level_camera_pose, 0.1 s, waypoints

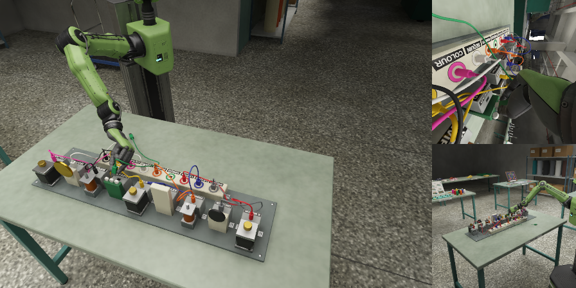R -359 678 647, -29 57 -76, 94 1 -35, 4, tips 13 32 125, 18 58 126, 7 45 63, -11 44 56. Base. Camera 796, -1 66 75, 100 1 0
R410669412471557424594501465004t500500500i500500500m500500500r500500500 B500500500

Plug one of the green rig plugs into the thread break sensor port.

R411670411479576438591492460000t503516496i501486495r500499500
